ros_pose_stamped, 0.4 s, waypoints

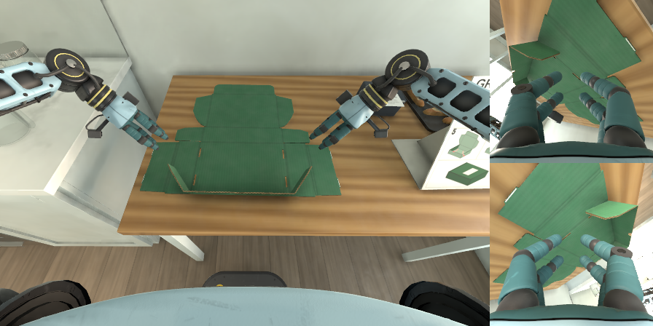R 483 -208 107, -8 55 -83, -76 51 40, 25, tips 19 -21 131, 19 21 131, -19 21 131, -19 -20 131. L 481 243 107, -8 -55 -83, 76 51 -41, 25, tips 18 21 131, 19 -21 131, -19 -21 131, -19 21 131. Base. Head 0 56. Camera 125 0 515, 56 0 -83, 0 -100 0
right_pose: {position: {x: 0.4833, y: -0.2083, z: 0.1073}, orientation: {x: -0.413, y: 0.863, z: 0.276, w: 0.087}}
right_gripper: {position: 0.0254}
right_thumb: {thumb_x: 0.0189, thumb_y: -0.0210, thumb_z: 0.1313}
right_index: {index_x: 0.0186, index_y: 0.0207, index_z: 0.1306}
right_middle: {middle_x: -0.0186, middle_y: 0.0207, middle_z: 0.1311}
right_ring: {ring_x: -0.0186, ring_y: -0.0205, ring_z: 0.1308}
left_pose: {position: {x: 0.4811, y: 0.2432, z: 0.1068}, orientation: {x: 0.410, y: 0.864, z: -0.279, w: 0.085}}
left_gripper: {position: 0.0254}
left_thumb: {thumb_x: 0.0183, thumb_y: 0.0206, thumb_z: 0.1308}
left_index: {index_x: 0.0186, index_y: -0.0210, index_z: 0.1312}
left_middle: {middle_x: -0.0186, middle_y: -0.0205, middle_z: 0.1312}
left_ring: {ring_x: -0.0186, ring_y: 0.0208, ring_z: 0.1313}
base: {forward: 0.0000, left: 0.0000, turn_left: 0.000}
head: {pan: 0.002, tilt: 0.977}

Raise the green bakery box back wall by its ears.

right_pose: {position: {x: 0.5524, y: -0.2148, z: 0.0880}, orientation: {x: -0.029, y: 0.926, z: 0.375, w: 0.008}}
right_gripper: {position: 0.0255}
right_thumb: {thumb_x: 0.0189, thumb_y: -0.0211, thumb_z: 0.1313}
right_index: {index_x: 0.0186, index_y: 0.0212, index_z: 0.1307}
right_middle: {middle_x: -0.0186, middle_y: 0.0208, middle_z: 0.1311}
right_ring: {ring_x: -0.0186, ring_y: -0.0204, ring_z: 0.1310}
left_pose: {position: {x: 0.5510, y: 0.2502, z: 0.0876}, orientation: {x: 0.028, y: 0.925, z: -0.378, w: 0.007}}
left_thumb: {thumb_x: 0.0183, thumb_y: 0.0199, thumb_z: 0.1307}
left_index: {index_x: 0.0186, index_y: -0.0217, index_z: 0.1311}
left_middle: {middle_x: -0.0186, middle_y: -0.0206, middle_z: 0.1311}
left_ring: {ring_x: -0.0186, ring_y: 0.0203, ring_z: 0.1312}
base: {forward: 0.0001, left: -0.0001, turn_left: 0.000}
head: {pan: 0.014, tilt: 0.978}
